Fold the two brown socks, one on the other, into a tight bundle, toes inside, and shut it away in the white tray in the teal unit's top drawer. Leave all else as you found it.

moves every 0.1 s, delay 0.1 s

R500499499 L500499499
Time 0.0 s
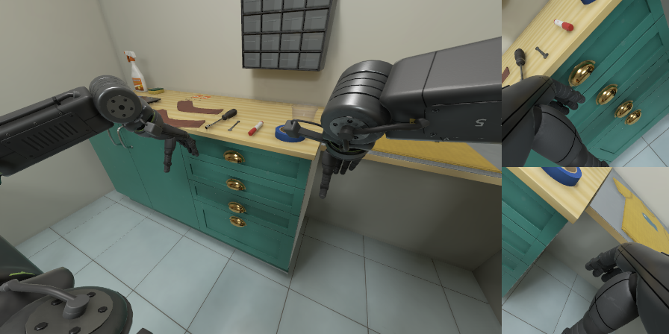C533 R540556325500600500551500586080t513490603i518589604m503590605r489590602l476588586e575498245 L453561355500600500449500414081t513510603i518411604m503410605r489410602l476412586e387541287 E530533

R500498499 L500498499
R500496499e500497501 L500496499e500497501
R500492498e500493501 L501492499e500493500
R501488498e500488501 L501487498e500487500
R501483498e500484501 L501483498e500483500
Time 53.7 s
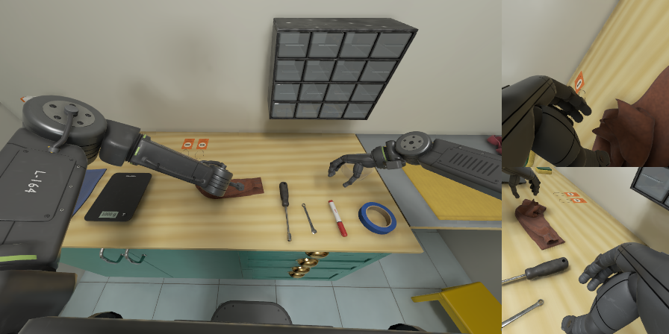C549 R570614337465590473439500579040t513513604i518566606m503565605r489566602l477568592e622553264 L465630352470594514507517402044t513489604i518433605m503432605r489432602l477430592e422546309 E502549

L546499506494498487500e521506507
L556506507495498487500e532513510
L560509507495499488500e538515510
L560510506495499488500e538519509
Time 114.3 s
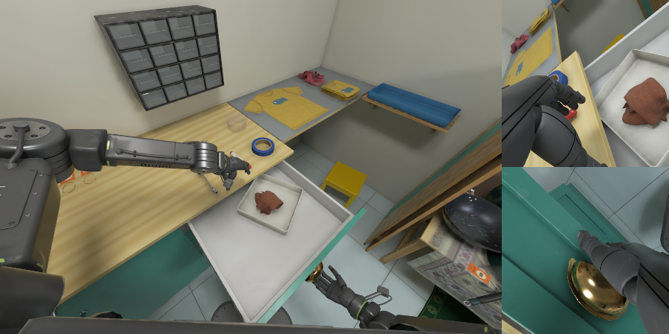C549 R559669285439479577488598517000t554580567i519567588m504573595r489566589l472573591e618589235 L486624345500600501432501426081t513510603i518412604m504411605r489411602l477413586e407551303 E502549

L483490496
Rl500489502
hold
hold
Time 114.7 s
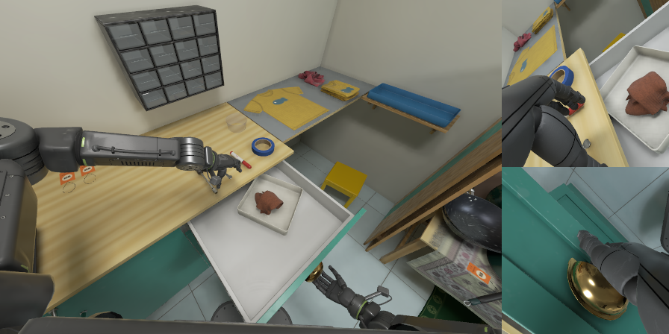C549 R559669285439479577488598517000t554580567i519567588m504573595r489566589l472573591e618589235 L481620344500600500432500427081t513510603i518412604m504411605r489411602l477413586e401548298 E502549

hold
hold
L499499498
L498499498e500496500
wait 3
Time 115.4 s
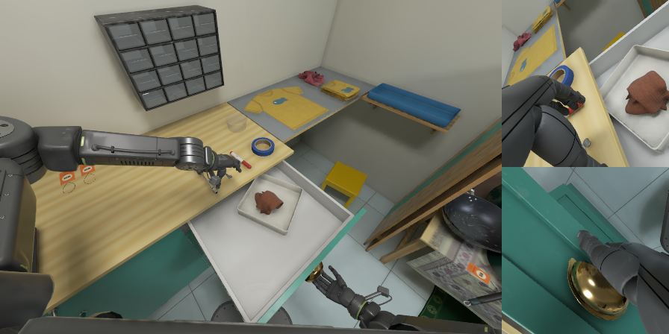C549 R559669285439479577488598517000t554580567i519567588m504573595r489566589l472573591e618589235 L480620344500600500432500427081t513510603i518412604m504411605r489411602l477413586e401547298 E502549

L503501498500496500500t500492501i500502500m500503500r500503500l500501501
L507503497500491500500t500487501i500507501m500509500r500508500l500505503
L514508496500483500500t500484501i500512501m500512500r500512500l500508504
L519510496500476500500t500486500i500513500m500512500r500512500l500510504
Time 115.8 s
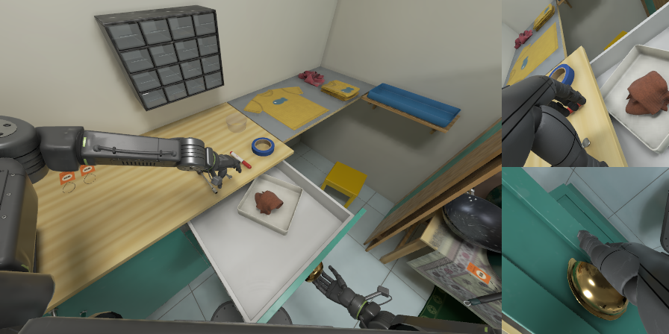C549 R559669285439479577488598517000t554580567i519567588m504573595r489566589l472573591e618589235 L481621344500600500435500424075t513503604i517415605m504414605r489415602l476415587e402548299 E502549

Rl501489502 L524512496500470500500t500487500i500511500m500512500r500512500l500510503
L525513495501468500500t500488500i500511500m500512500r500512500l500509502
L526513495501468500500t500493500i500512500m500512500r500512500l500511501e540521519
L526513495501468500500t500496500i500507500m500505500r500505500l500510500e544519518
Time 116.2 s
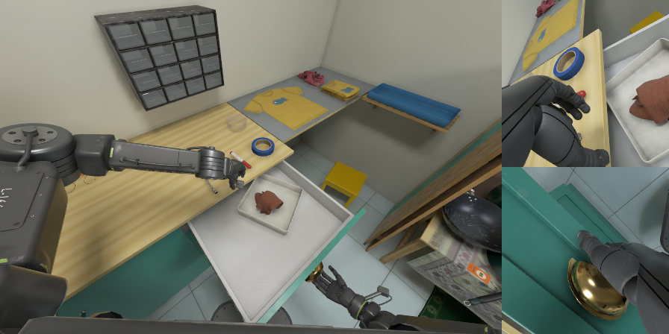C549 R559669285439480577488598517000t554580567i519567588m504573595r489566589l472574591e618589235 L489625343500600499462499408043t513486604i517430605m504430605r489431602l476427592e410555304 E502549

L526513495501468499500t500498500i500505500m500505500r500505500l500504500e550510518
L525514495501468500500t500498500i500501500m500501500l500503500e555502517
L525514495501468500500t500492498i500505499m500503499e560495515
L525513495500468500500t500499500i500502500m500501500e561493511
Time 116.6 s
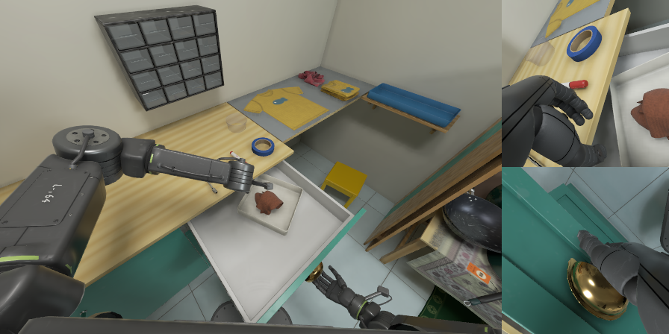C549 R559669285439480577488598517000t554580567i519567588m504573595r489566589l472574591e618589235 L498630342500600500499500400031t513482604i517439605m504438605r489439602l476436592e426559310 E502549

L525514495500469500500t500495499i500505499m500502500e564489507
L523517496500470500500t500504501i500499500e567488503
L521525498501473500500e561499498
L518534501501476500500e552516494
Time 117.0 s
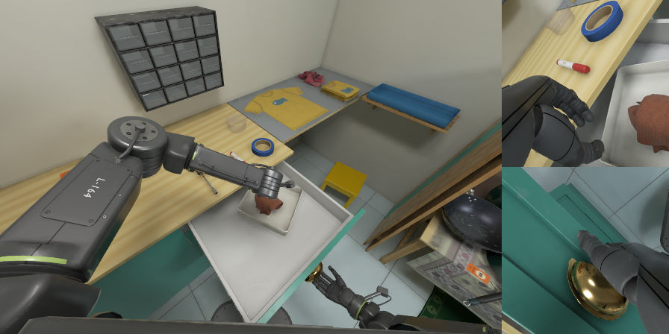C549 R559669285439479577488598517000t554580567i519567588m504573595r489566589l472574591e618590235 L506636340500600499535500406024t513478604i517442605m504440605r489439602l476437592e447557313 E502549

L515545503501480500500e541536489
L512553504500482500500e534550484
L511555504500485499500e530556480
L509553503500488499500e526557476
